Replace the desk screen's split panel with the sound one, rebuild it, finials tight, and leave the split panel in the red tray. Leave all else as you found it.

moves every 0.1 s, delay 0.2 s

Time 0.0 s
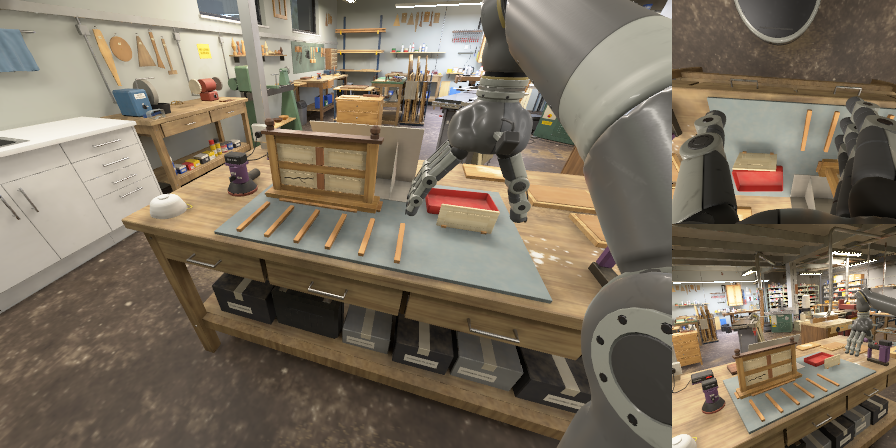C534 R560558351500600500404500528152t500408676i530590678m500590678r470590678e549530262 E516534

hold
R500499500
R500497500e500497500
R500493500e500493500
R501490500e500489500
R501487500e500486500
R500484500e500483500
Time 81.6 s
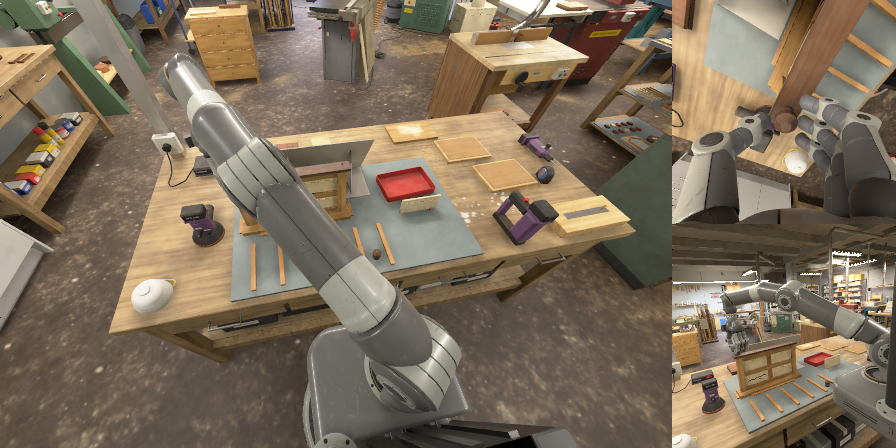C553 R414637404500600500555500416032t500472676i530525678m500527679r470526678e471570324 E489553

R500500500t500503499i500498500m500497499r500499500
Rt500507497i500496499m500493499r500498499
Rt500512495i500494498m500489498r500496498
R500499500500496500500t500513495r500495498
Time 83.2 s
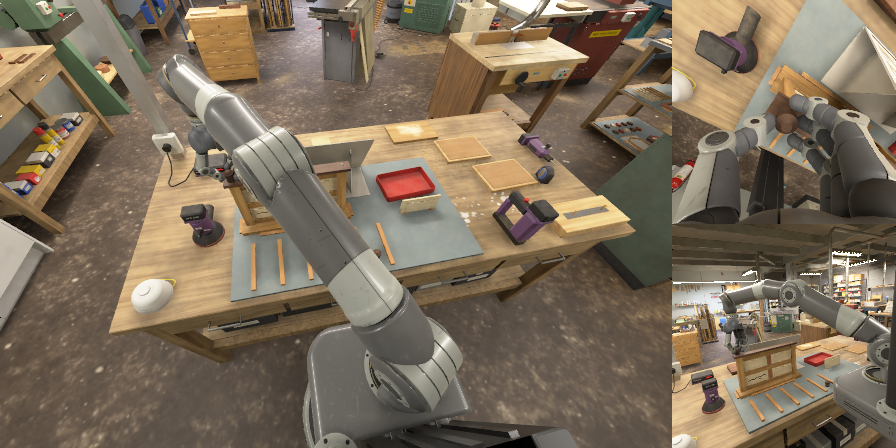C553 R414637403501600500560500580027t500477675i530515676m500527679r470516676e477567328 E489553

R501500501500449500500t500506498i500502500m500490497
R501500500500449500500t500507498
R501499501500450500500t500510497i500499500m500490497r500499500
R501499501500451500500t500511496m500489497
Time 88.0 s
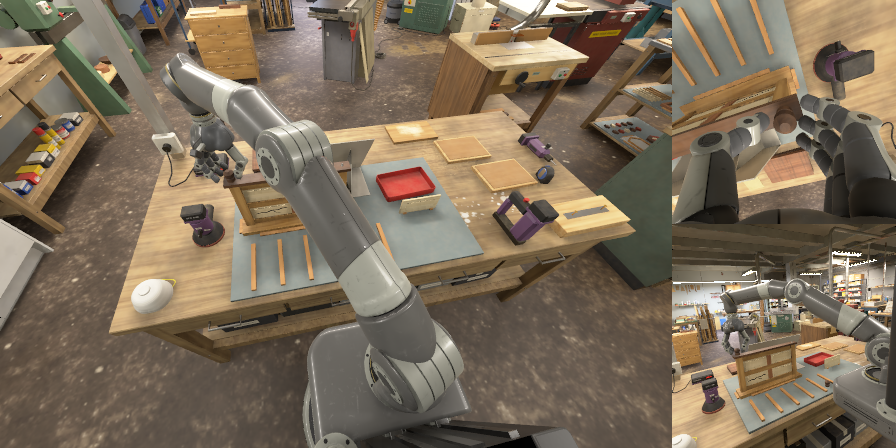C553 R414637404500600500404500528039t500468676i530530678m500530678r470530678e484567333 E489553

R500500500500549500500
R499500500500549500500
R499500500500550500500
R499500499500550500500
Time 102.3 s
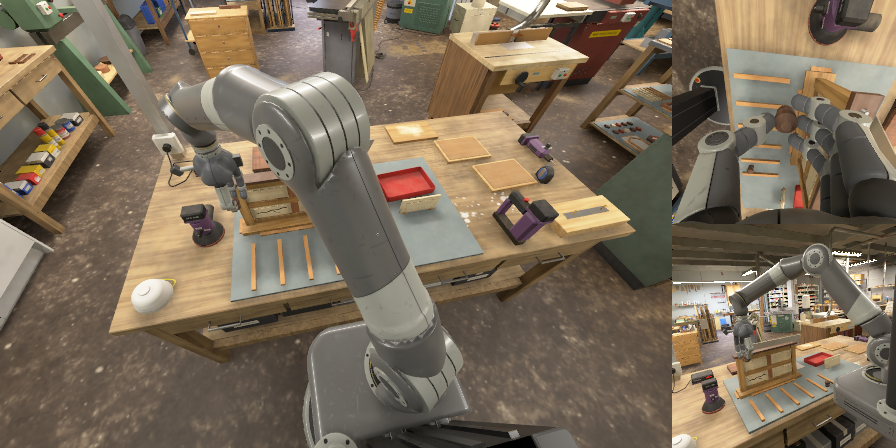C553 R425641374499600501476499597027t500476676i530518677m500527679r470518677e494541311 E489553

R509551505500502500500t500508498r500498500
R509551506i500498500m500488497
R509550505
R508549505500501500500t500507498m500489497
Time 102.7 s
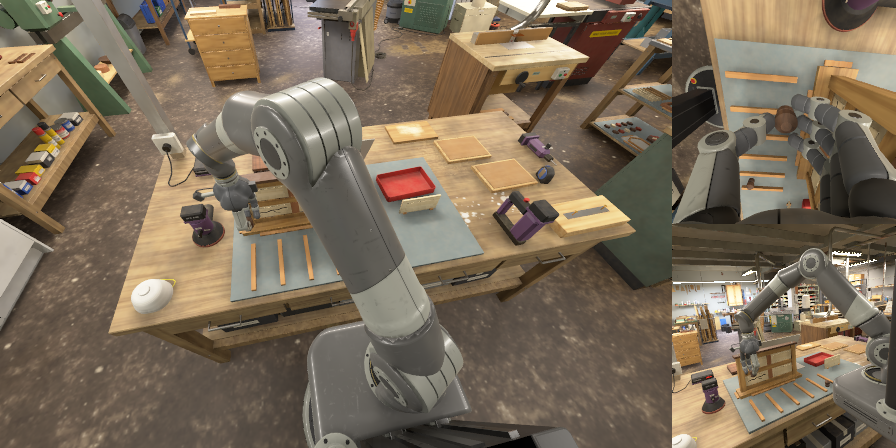C553 R430666374500600500478500597027t500477676i530517677m500527679r470517677e491545316 E489553

R508549505t500505498i500501500m500490497r500501500
R508549505500501501500t500504498
R506543503t500503499i500502501m500491498r500502501
R503535502
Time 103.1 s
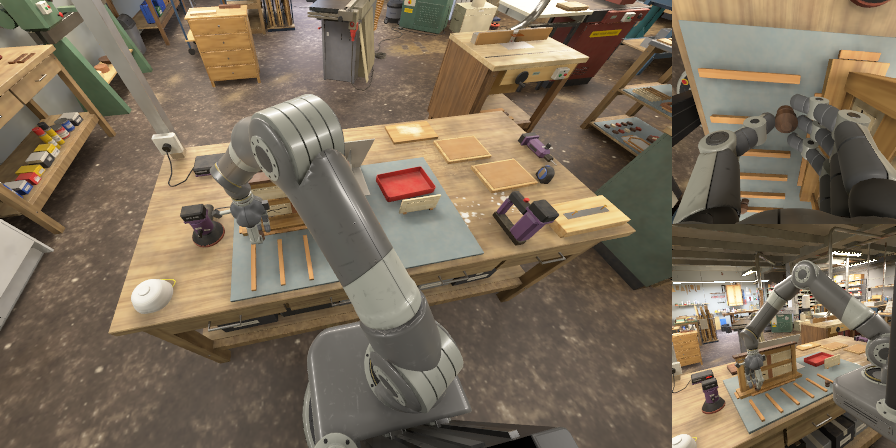C553 R434688376500600499479501598027t500476676i530517677m500527679r470517677e487554324 E489553

R501524500501500500500t500506498m500490497
R500514500t500505499i500499500m500491498r500499500
R500506499t500502499m500496499r500500499
R500502500t500499500i500500499m500501500
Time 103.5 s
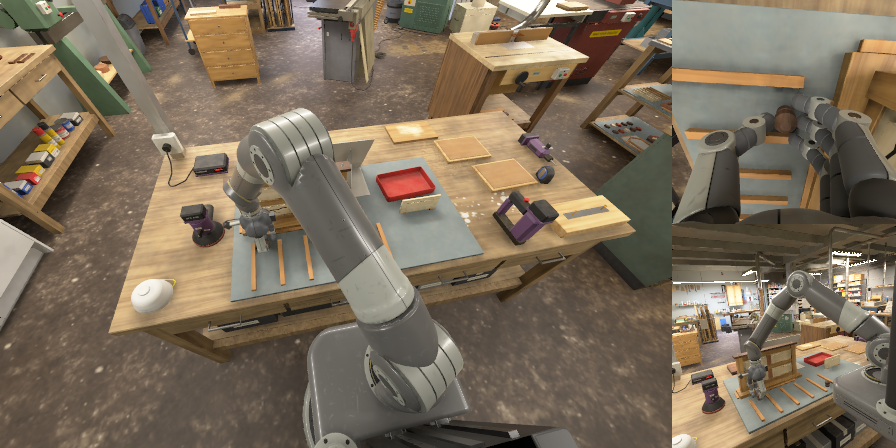C553 R435700376500600500479500598027t500476676i530518678m500526679r470518678e484560327 E489553

Rt500498500i500502500m500502500r500502500
Rt500497500i500504500m500504500r500504501
Rt500496500i500506501m500504500r500505501
Rt500491500i500512501m500507500r500512501
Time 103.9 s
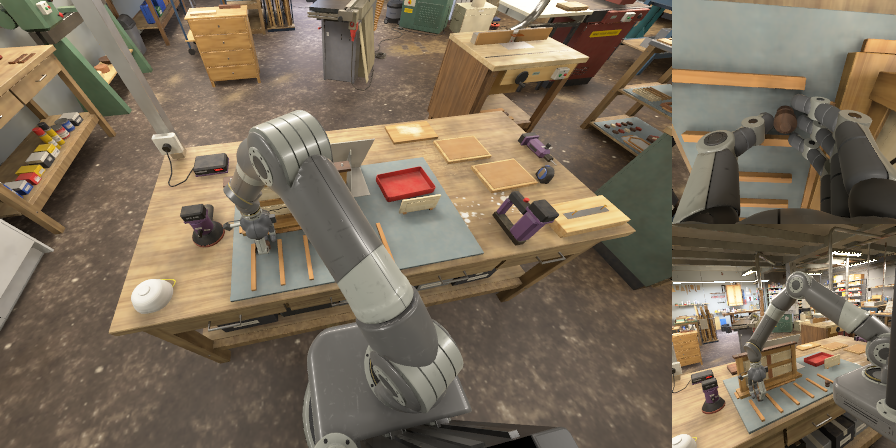C553 R435700376500600500479500598030t500474676i530518677m500528679r470519677e484560327 E489553

Rt500493499m500503499
Rt500495500i500508500
Ri500504500m500499499r500504500
hold
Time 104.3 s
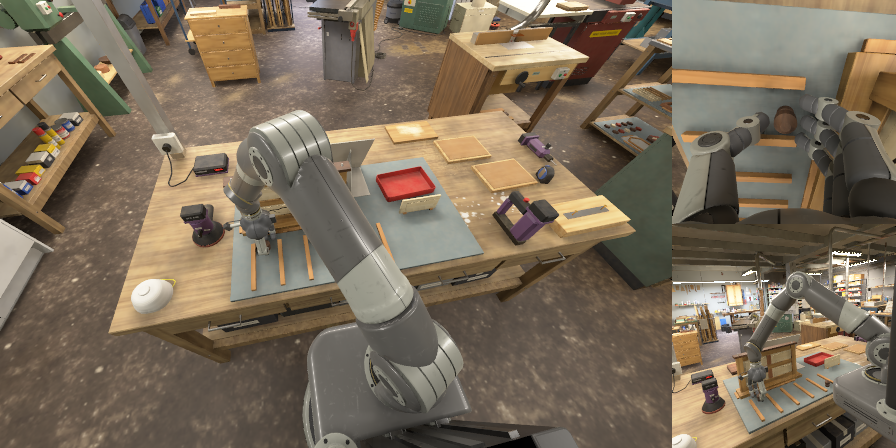C553 R435700376500600500479500598043t500467676i530529678m500533679r470529678e484560327 E489553

hold
R500493500
R500484500
R501471501
R502460502t500496500i500504500m500504500r500504500
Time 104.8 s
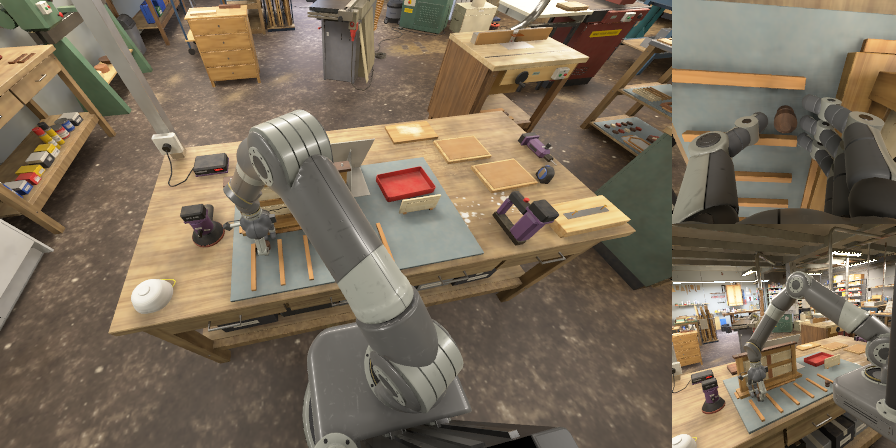C553 R435699376500600500479500598043t500466676i530532678m500532678r470532678e484560327 E489553

R503452504t500492500i500508500m500508500r500508500
R504450506501500500500i500508500
R505449507
R505448507
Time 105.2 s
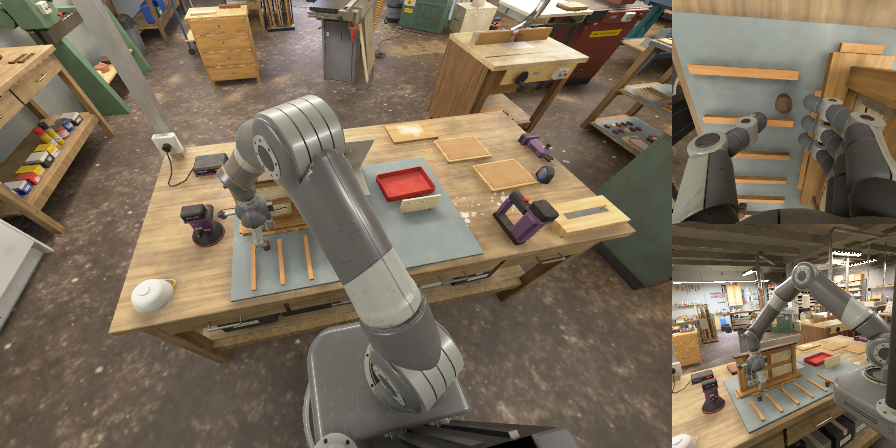C553 R435680378500600501479499598052t500462676i530536678m500537678r470536678e491549320 E489553

R505448507500500500500
R505449508501500500500
R507450510
R510454514
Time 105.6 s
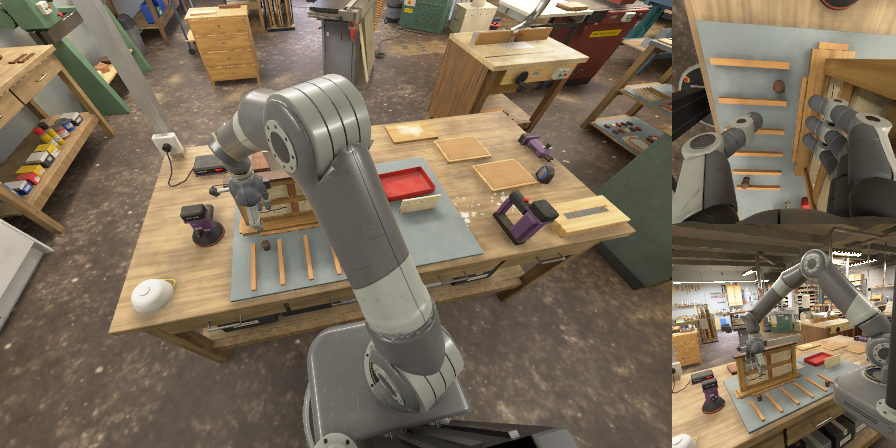C553 R438657381499600502479498598058t500458676i530540678m500540678r470540678e498541314 E489553

R517465525500500500500
R524478536501500500500
R528491542
R529499543
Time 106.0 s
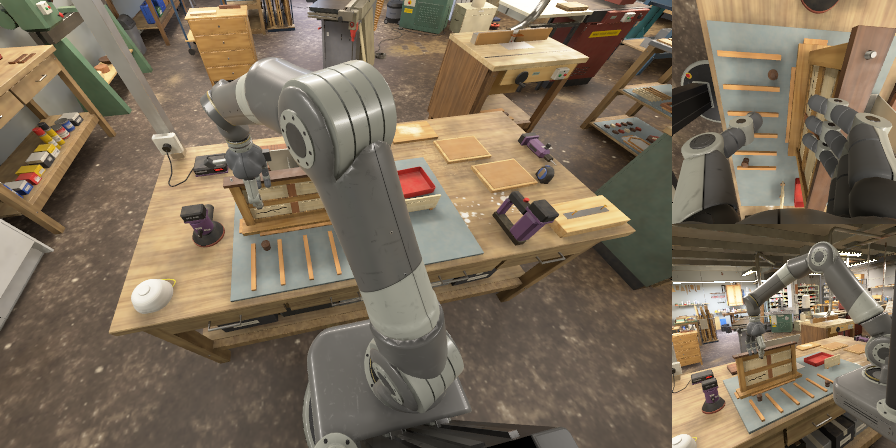C553 R443639390499600504479496598058t500458676i530540678m500540678r470540678e502539314 E489553

R527502540501501500500
R525501536
R519501526501500500500
R512501517
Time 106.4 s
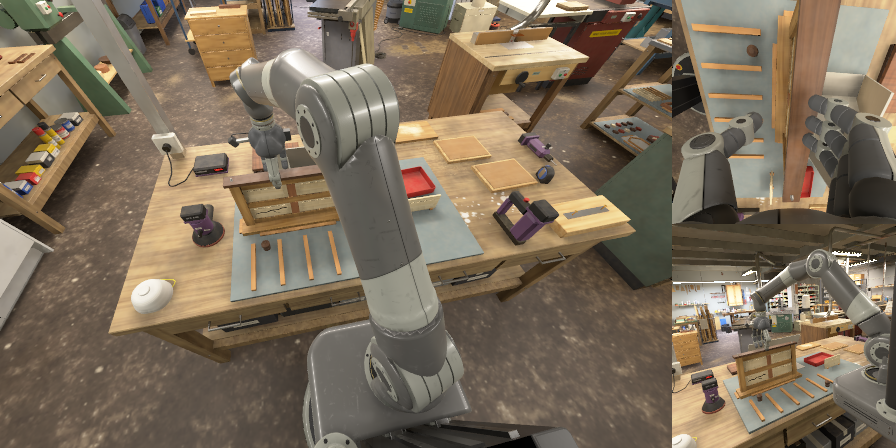C553 R455638407499600504480496598058t500458676i530540678m500540678r470540678e504544322 E489553

R505500508
hold
hold
hold
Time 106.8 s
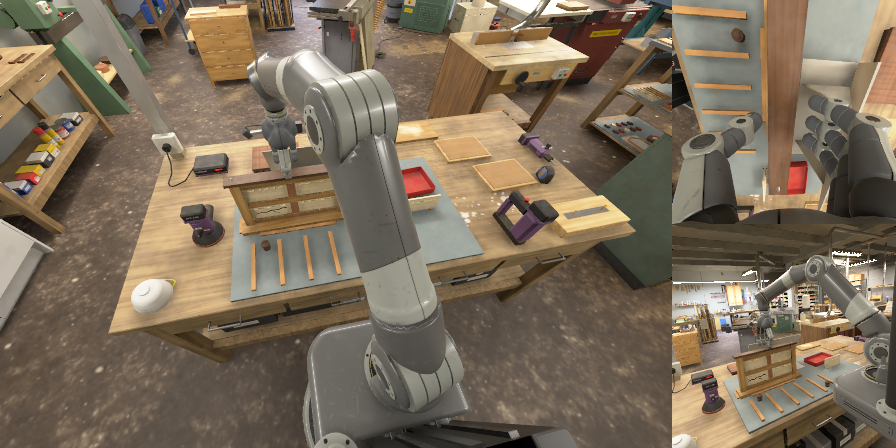C553 R460638414499600505480495598058t500458676i530540678m500540678r470540678e505546325 E489553

hold
R500504500
R500508500
R500512500
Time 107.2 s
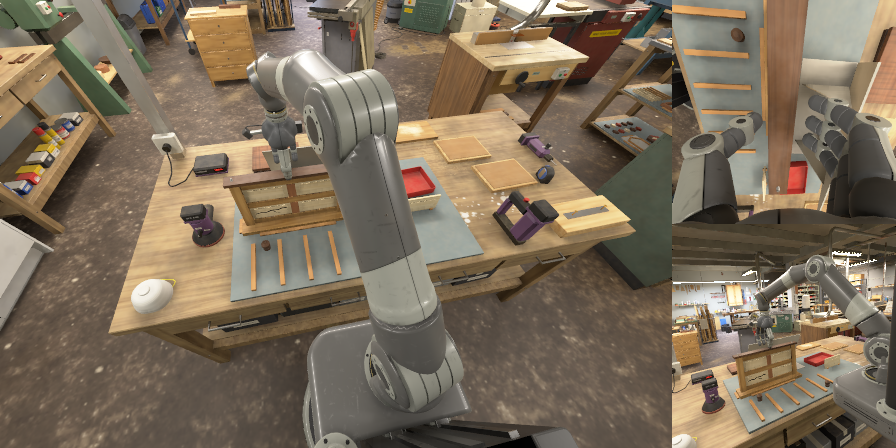C553 R460638414499600505480495598058t500458676i530540678m500540678r470540678e505546325 E489553

R500514499
R500512499
R500508500
R500504500
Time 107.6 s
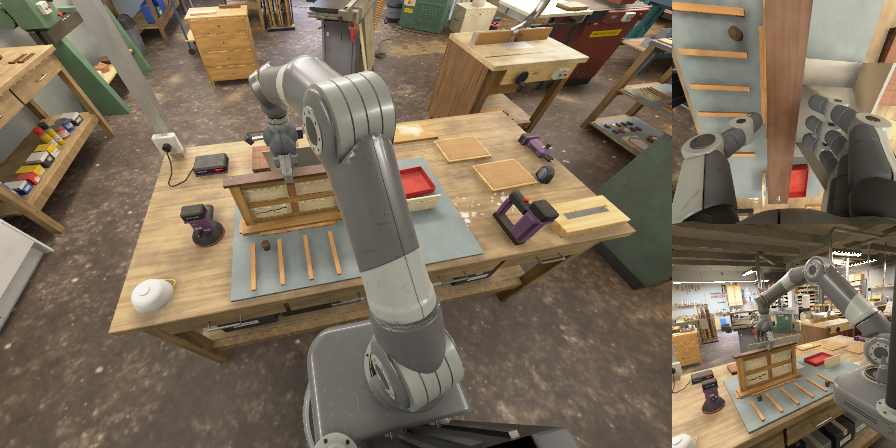C553 R460644413499600505480495598058t500458676i530540678m500540678r470540678e504547326 E489553

hold
hold
Rt500504500i500496500m500496500r500496500
Rt500505500i500495500m500495500r500495500
Rt500505500i500495500m500495500r500495500
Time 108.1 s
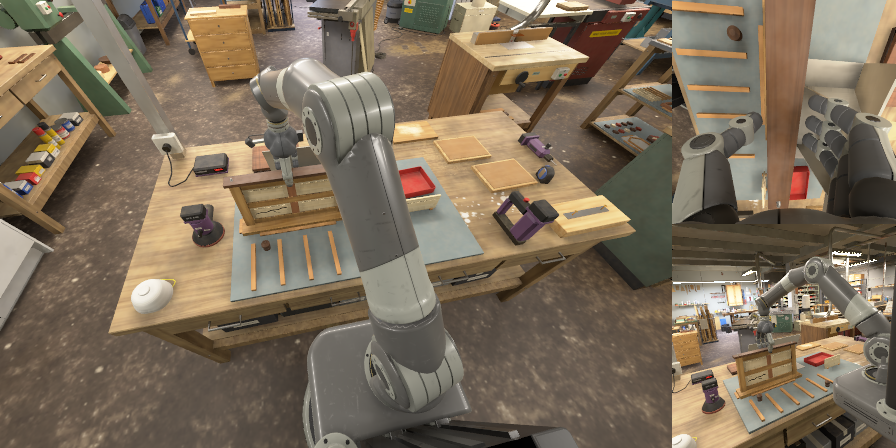C553 R460645413499600505480495598058t500458676i530540678m500540678r470540678e504547327 E489553

Rt500505500i500495500m500495500r500495500
Rt500505500i500495500m500495500r500495500
Rt500506500i500495500m500495500r500495500
Rt500506500i500495500m500495500r500495500
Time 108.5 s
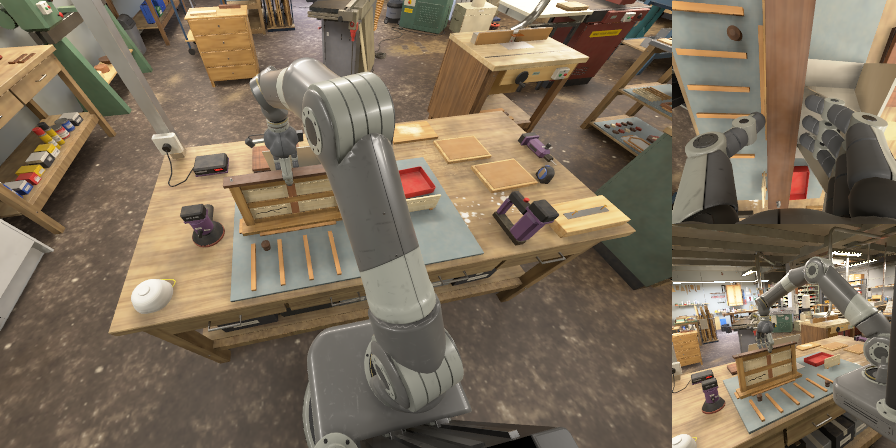C553 R460645413499600505480495598049t500463676i530535678m500535678r470535678e504547326 E489553

Rt500500499i500495500m500495500r500495500
Rt500505498i500498499m500498499r500498499
Rt500514496i500494498m500494498r500494498
Rt500524492i500491497m500491497r500490497
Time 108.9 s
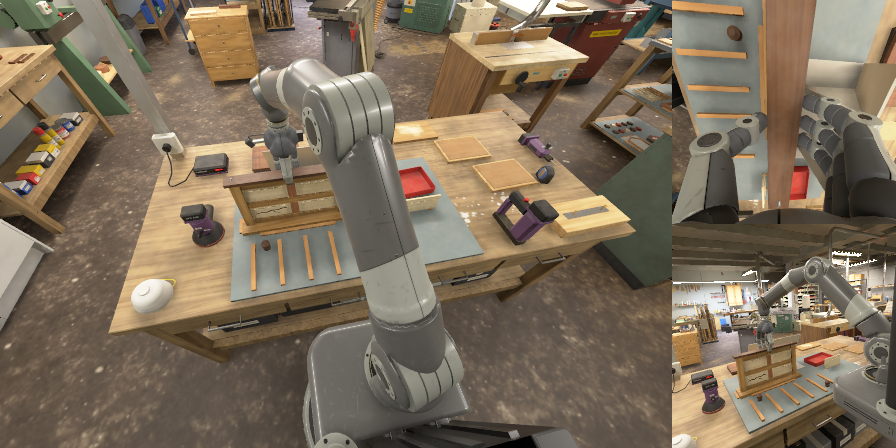C553 R460645413499600505480495598041t500466676i530531678m500531678r470530679e504547326 E489553

Rt500526492i500488497m500488497r500488497
hold
Rt500524492r500487497
Ri500487497
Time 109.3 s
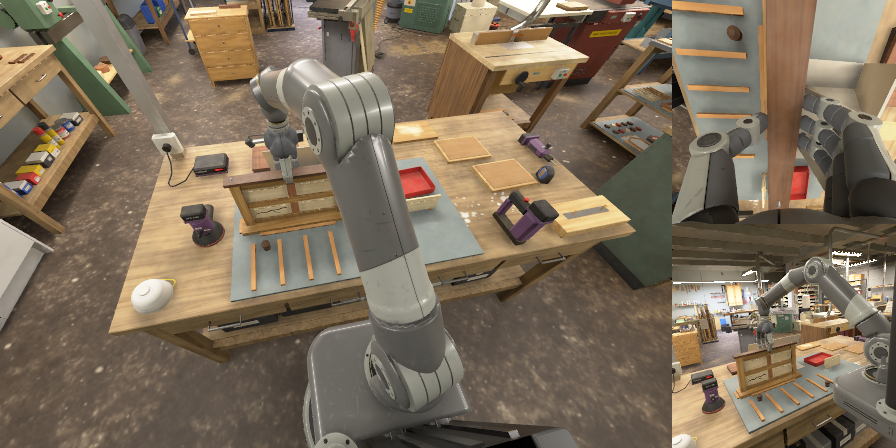C553 R460646413499600505480495598038t500468675i530530678m500530678r470530678e504547327 E489553

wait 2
R501494500
R501487500
R501480497
R501478490
R502486477
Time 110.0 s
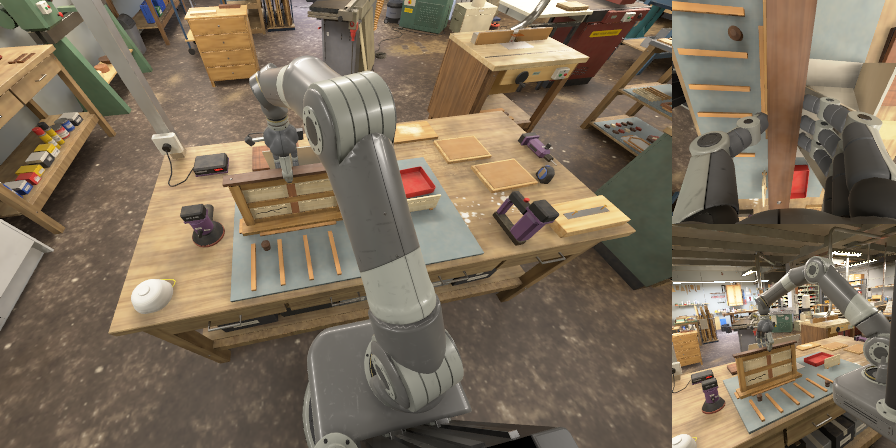C553 R460643413499600505479495598038t500468675i530530678m500530678r470530678e505546326 E489553

R503494465
R504501455
R505507450
R505518451
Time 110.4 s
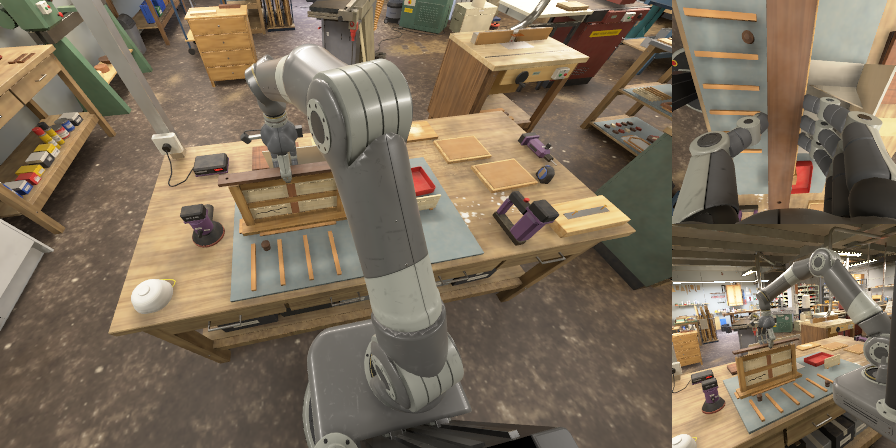C553 R461637404499600505480495598038t500468675i530530678m500530678r470530678e507540318 E489553

R504528456
R503536462
R503540467
R503542468
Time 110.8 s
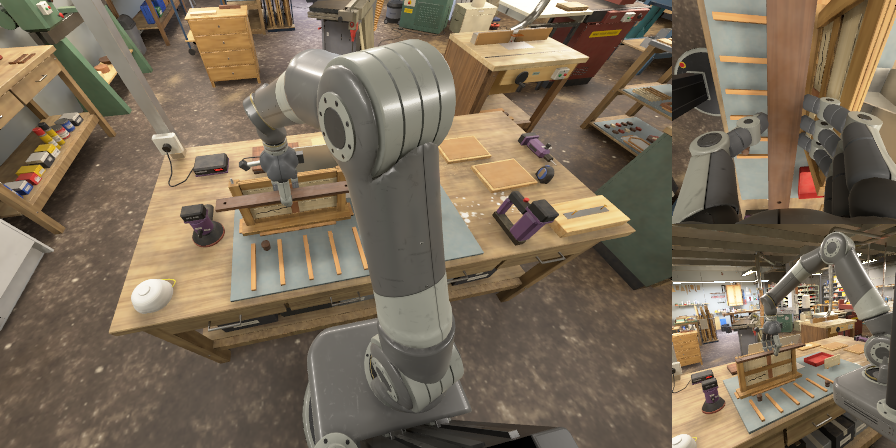C553 R463645384499600506480494598038t500468675i530530678m500530678r470530678e512532305 E489553

R503543468
R503543468
R503543468
R504542469
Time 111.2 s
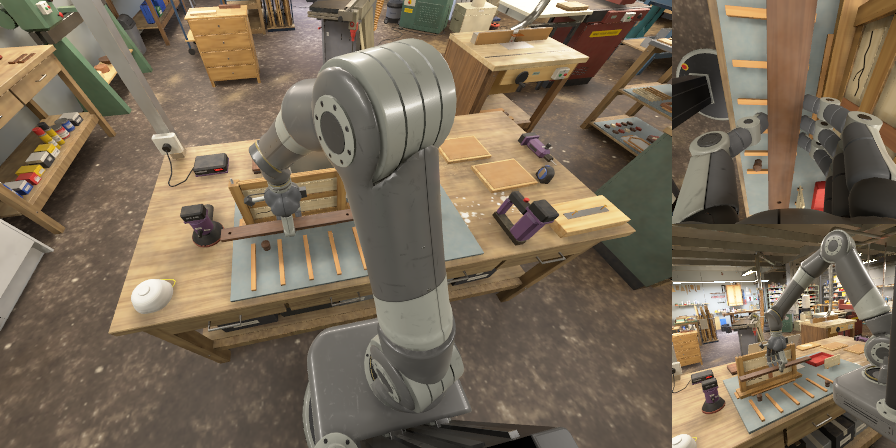C553 R464663369499600505480495598038t500469675i530530678m500530678r470530678e510532304 E489553

R504542469
R503541469
R503539471
R502536481
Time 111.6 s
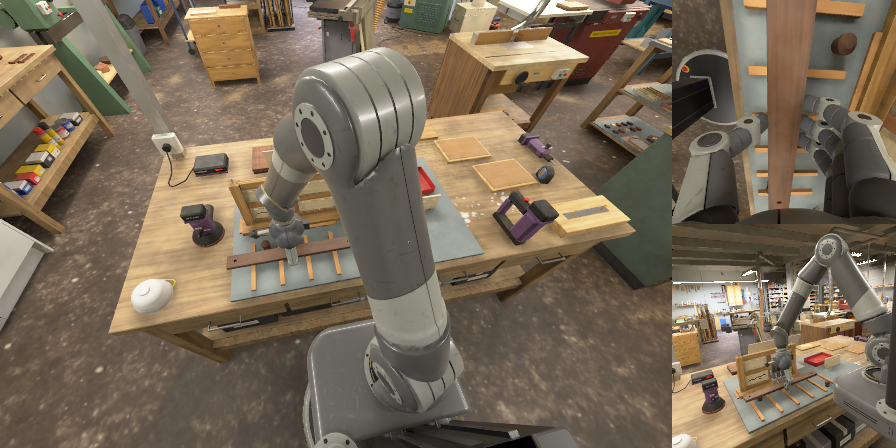C553 R466685353499600505480495598038t500468675i530530678m500530678r470530678e503536308 E489553

R501530491
R501521497
R501512499t500518494i500490497m500490497r500490497
R500504500t500506498i500497499m500497499r500496499
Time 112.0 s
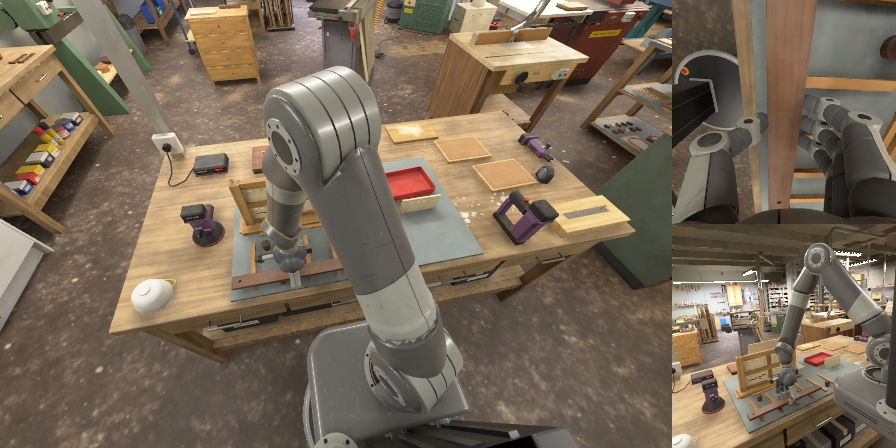C553 R466699347499600505480495598038t500468675i530530678m500530678r470530678e496541312 E489553

Rt500499500i500501500m500501500r500501500
R500500500t500498500i500502500m500502500r500502500
Rt500497500i500503500m500503500r500504500
Rt500496500i500504500m500504500r500504500
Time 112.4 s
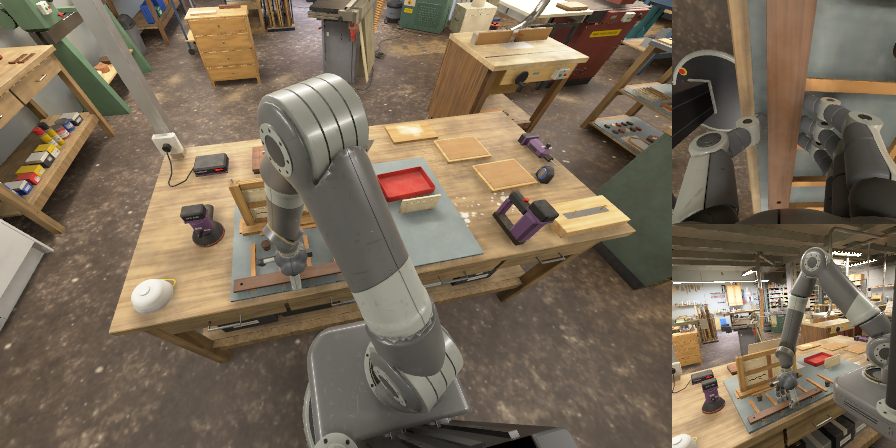C553 R466702346499600505480495598040t500467675i530531678m500531678r470530678e494543314 E489553

Rt500491500i500508500m500508500r500509500
Rt500493500r500507500
hold
hold
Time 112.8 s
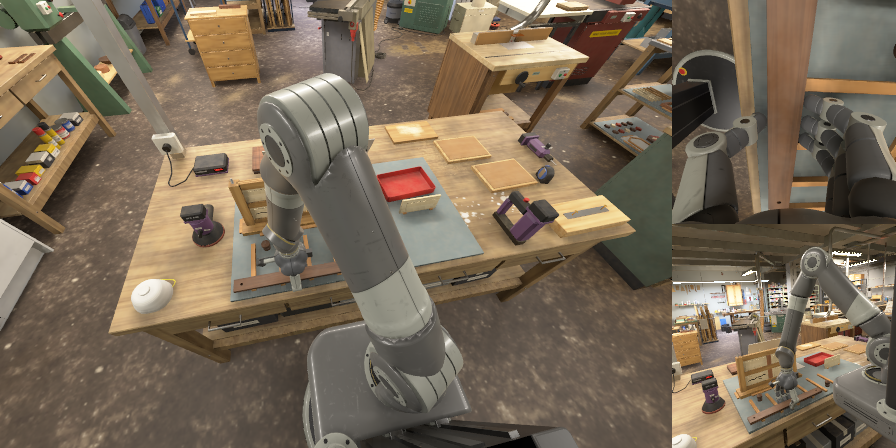C553 R466702346499600505480495598049t500463676i530535678m500535678r470535678e494543314 E489553

hold
hold
R500492500
R500483502t500504500i500496500m500496500r500496500
R500473508t500511500i500489500m500489500r500488500
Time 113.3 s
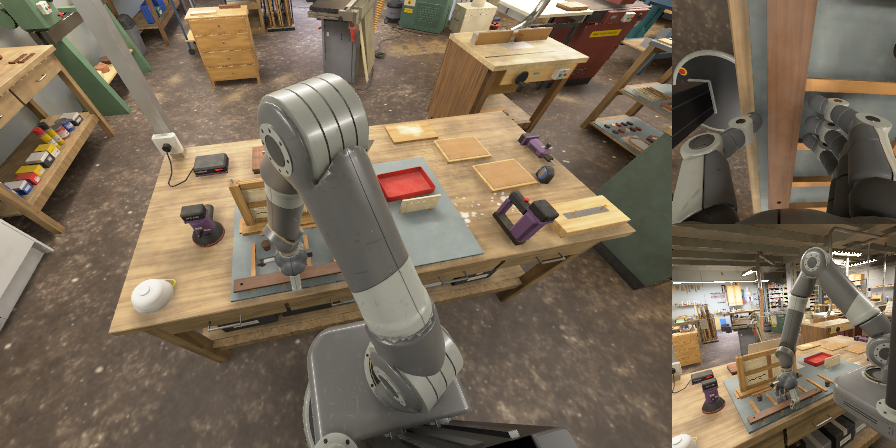C553 R466702346499600505480495598058t500458676i530540678m500540678r470540678e494543314 E489553

R499465516t500506499i500497499m500497499r500497499
R498459525501500500500t500502500i500498500m500498500r500498500
R497457531t500504500i500495500m500495500r500496500
R497458533i500496500m500496500r500496500
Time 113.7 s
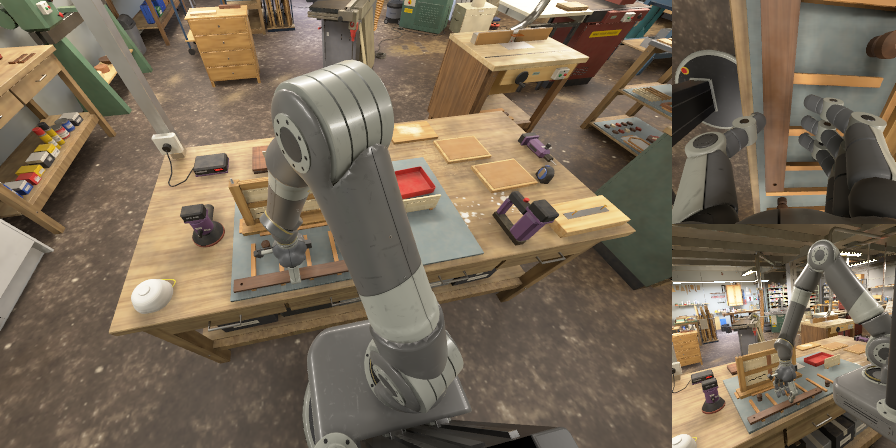C553 R466689351499600505480494598045t500465675i530534678m500533678r470533678e503535307 E489553

R497458534i500495500m500495500r500495500
R496458533t500504500
R496458532501500500500t500512497i500493499m500493499r500493499
R497458533t500503500i500499500m500499500r500498500
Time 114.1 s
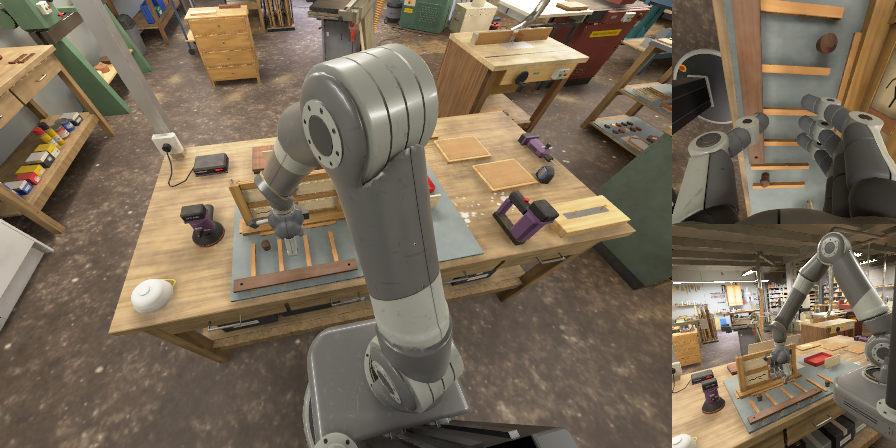C553 R465672364498600506480494598039t500468675i530530678m500530678r470530678e508533305 E489553

R497458534t500499501r500500501
R497461536r500502501
R497465539501500500500r500502500
R496475544
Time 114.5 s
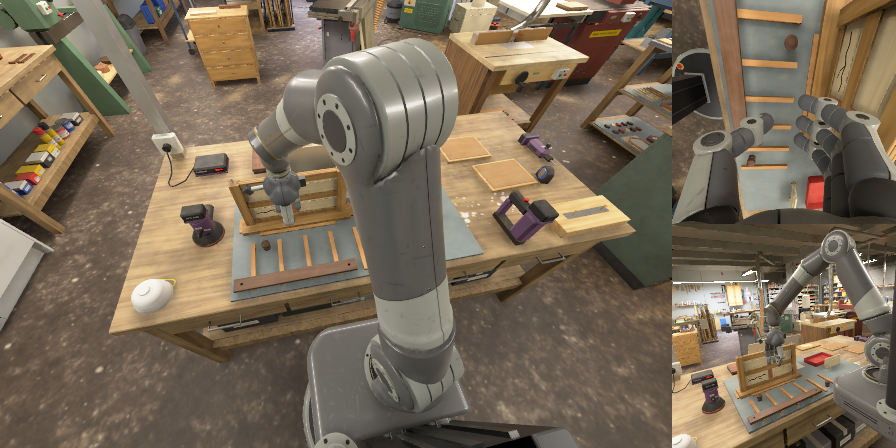C553 R463653379498600507479493598031t500473675i530527678m500527678r470527678e511532305 E489553

R495485549
R495495550501500500500
R496501545
R497502533
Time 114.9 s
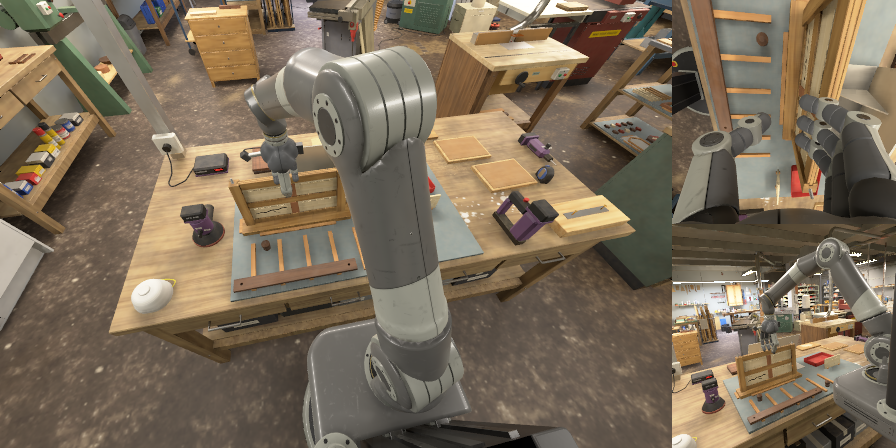C553 R461641400498600507479492598035t500470676i530528678m500528678r470529678e508539317 E489553

R499501521
R499500510
hold
hold
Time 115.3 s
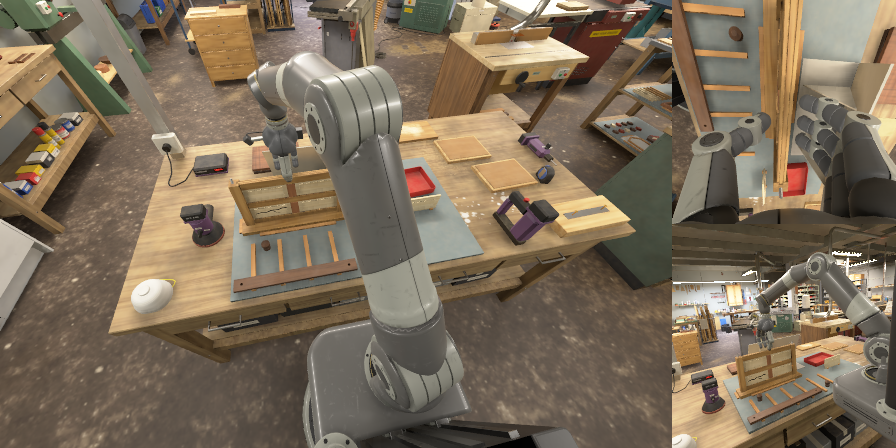C553 R460642413498600508479492598035t500470676i530528678m500528678r470529678e505545324 E489553

hold
hold
hold
R500505500
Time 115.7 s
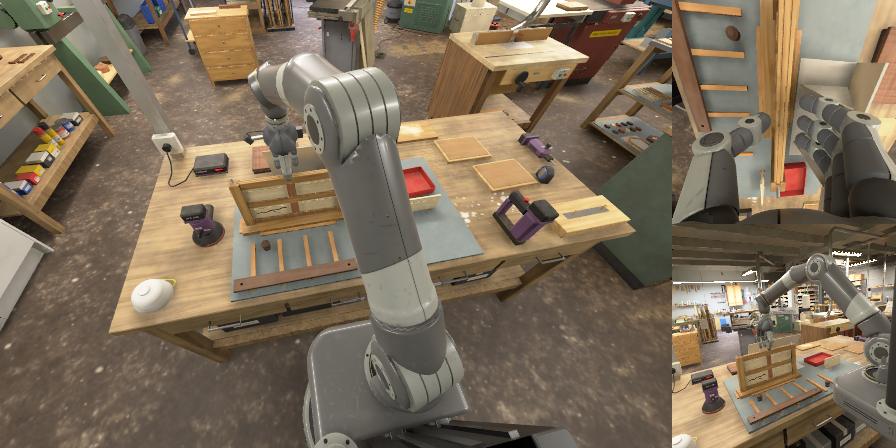C553 R460642413498600508479491597035t500470676i530528678m500528678r470529678e505545324 E489553

R500510500
R501515500
R501518500
R500516500
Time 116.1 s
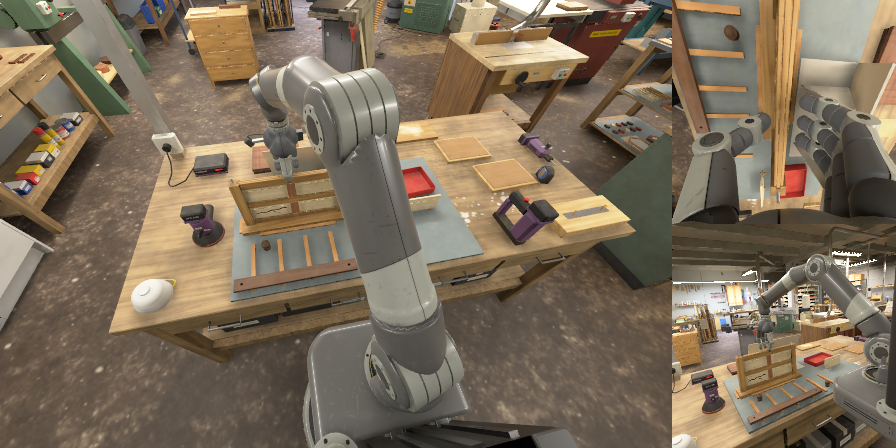C553 R460645413498600508479491597035t500470676i530528678m500528678r470529678e505545325 E489553

R500511500
R500505500
hold
hold
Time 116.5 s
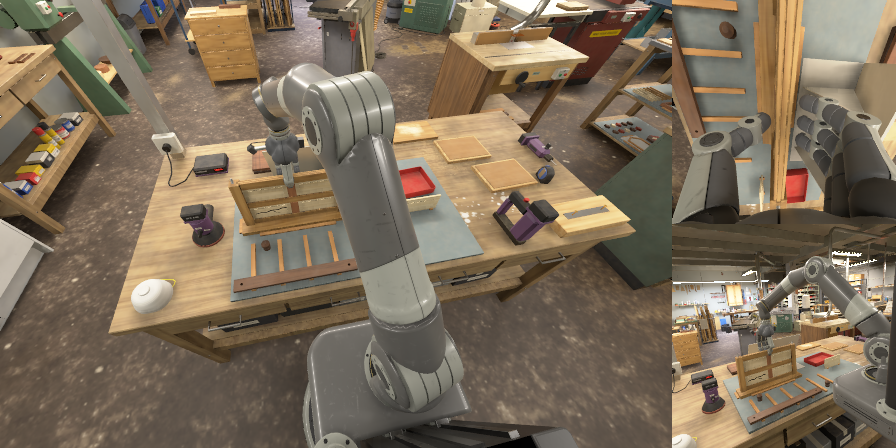C553 R460651413498600508479492597035t500470676i530528678m500528678r470529678e504547326 E489553

Rt500505500i500497500m500497500r500496500
Ri500496500m500496500r500495500
Rt500505500i500496500
Rt500505500i500496500m500496500r500495500
Rt500505500i500496500m500496500r500495500
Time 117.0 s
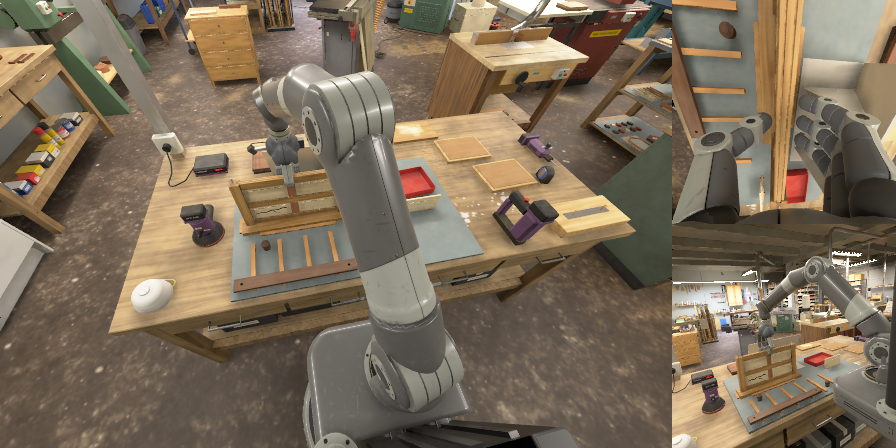C553 R460651414498600508479491597029t500473676i530526678m500525678r470525678e504547326 E489553

Rt500505500i500496500m500496500r500495500
Rt500505500i500496500m500496500r500495500
Rt500500499i500496500m500496500r500495500
Rt500499499i500496500m500496500r500495500
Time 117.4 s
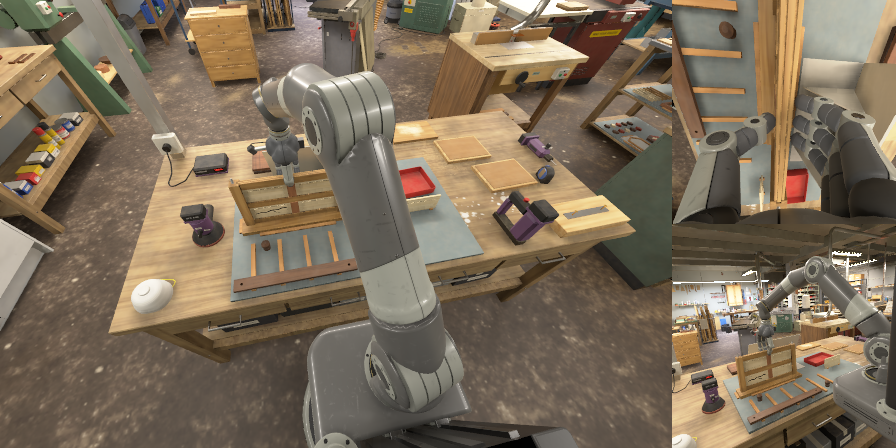C553 R460651414498600508479491597020t500478676i530521678m500521678r470520678e504547326 E489553

Ri500496500m500496500r500500499
Ri500496500m500496500r500501500
Ri500495500m500496500
Rt500505498i500499499m500499499r500497499
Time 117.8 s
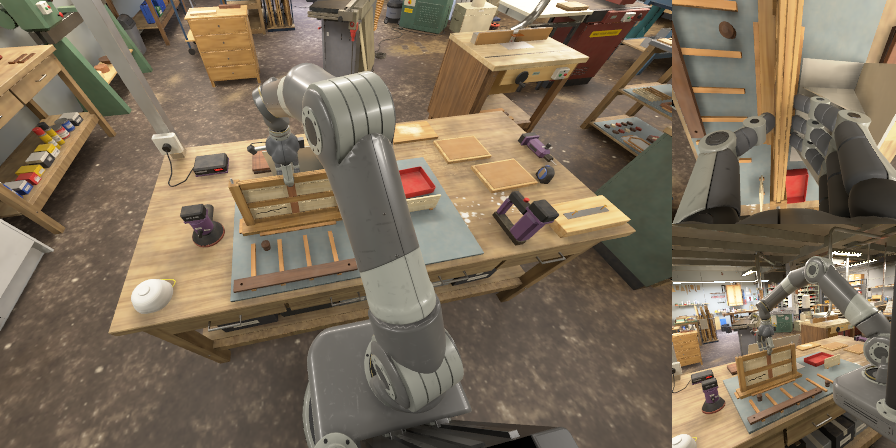C553 R460651414498600508479491597018t500476676i530517678m500517678r470517678e504547326 E489553

Rt500514495i500495498m500495498r500492498
Rt500522491i500490496m500490496r500487496
Rt500523491i500488496m500489496r500488496
Ri500488495m500488495
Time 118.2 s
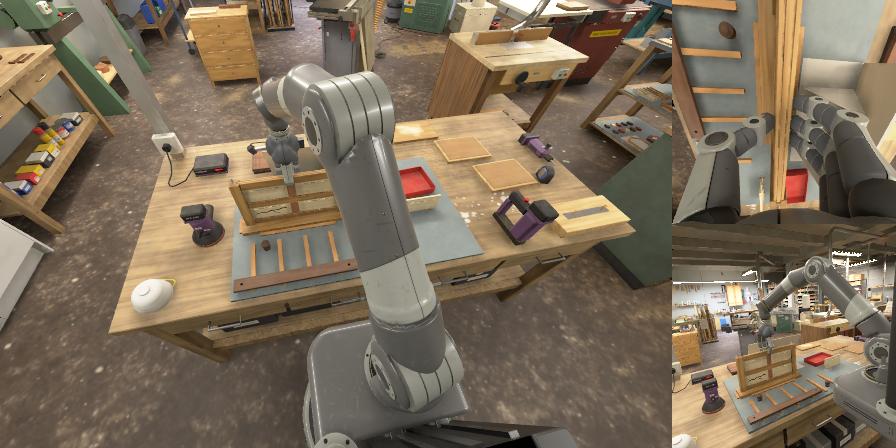C553 R460651414498600508480491598016t500477675i530517678m500517678r470517678e504547326 E489553

Rr500488495
hold
hold
R500494500
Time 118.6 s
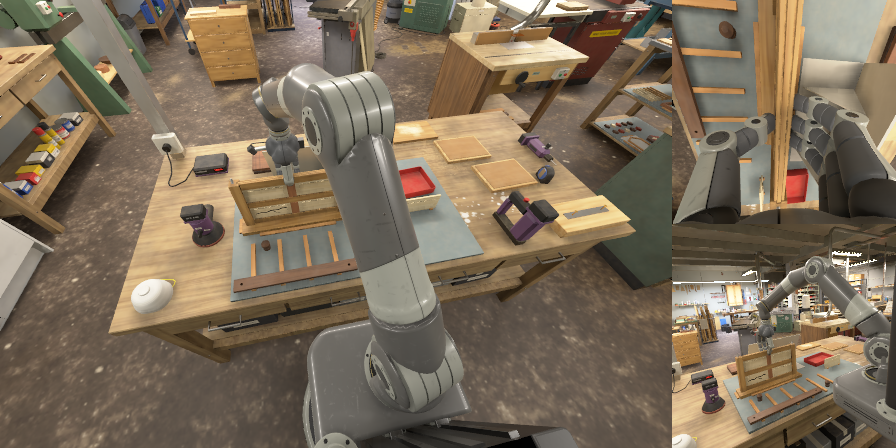C553 R460651414498600508479491597014t500479675i530516678m500516677r470516678e504547326 E489553

R500488500
R500479500
R501474497
R504478489
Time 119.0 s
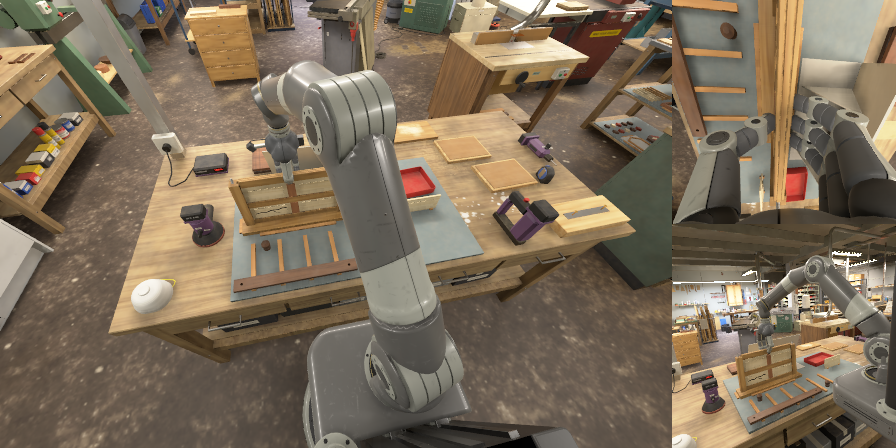C553 R460646414498600509479491597014t500479675i530516678m500516677r470516678e505545325 E489553

R508486479
R514494467
R519498460
R523504458
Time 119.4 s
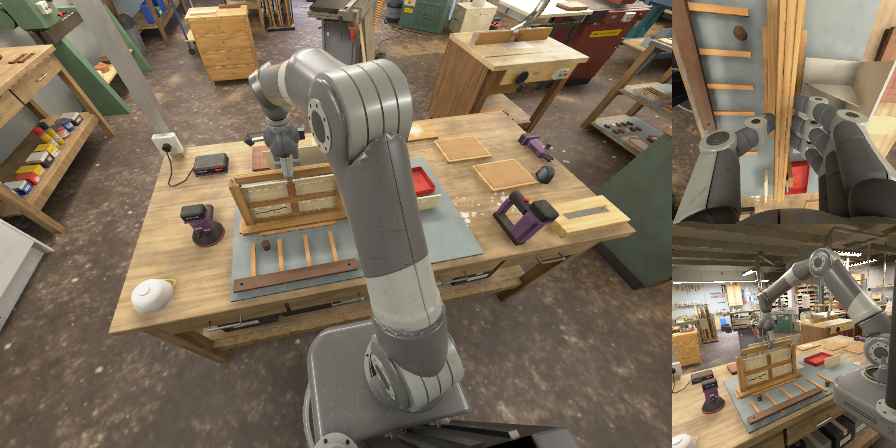C553 R463639405498600509479491597014t500479675i530516678m500516677r470516678e509538316 E489553

R525510461
R522524469
R518537476
R515544480
